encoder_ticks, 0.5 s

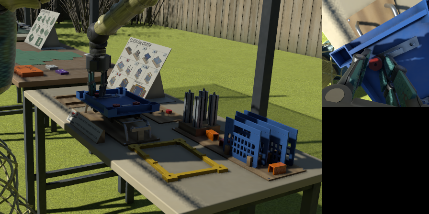R joints 103 17 58 121 -94 -60 53, 524 68 129, 0 1 -100, 75 -67 0, 30. Torso joints 701. Base. Camera -112 -1554 562, 48 83 -27, 87 -49 5
3219,2245,2710,3423,983,1370,2649,30,701,0,0,2048

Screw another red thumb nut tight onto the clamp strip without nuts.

3228,2239,2700,3423,992,1381,1997,30,701,0,0,2048
